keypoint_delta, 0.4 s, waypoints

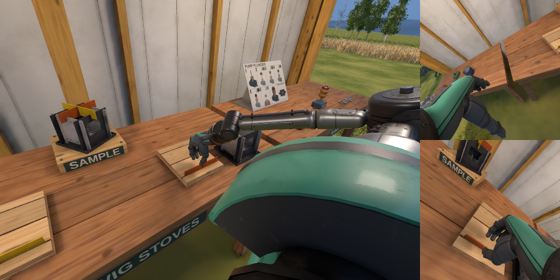R -10 430 542, -4 100 5, -64 -7 77, 24, tips 15 27 124, 21 66 125, 4 66 125, -13 67 121, -27 69 109. L -505 165 -305, 0 100 0, 86 0 -51, 96, tips 15 12 123, 21 -106 124, 4 -106 125, -13 -107 122, -28 -104 102. Base. Head -59 30. Camera 506, 4 54 84, 100 -7 0

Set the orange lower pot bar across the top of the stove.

R501528499490499511508500489t500507500i500493500m500491500r500491500l500491500 L500500500 B500500500
